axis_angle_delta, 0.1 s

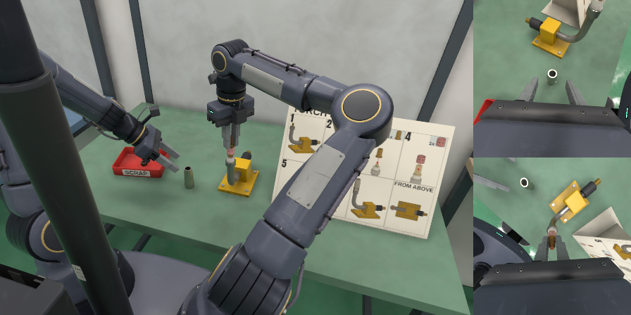R 430 -51 209, 0 0 -100, 80 -60 0, 14. L 436 124 102, 28 -63 -73, -91 -41 0, 56. Base. Camera -227 -261 662, 78 23 -59, 29 -96 1

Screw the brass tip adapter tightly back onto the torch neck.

right position: 0.0 -0.1 -0.5; gripper: 0.7
left position: 0.0 0.0 0.0
base: 0.0 0.0 0.0
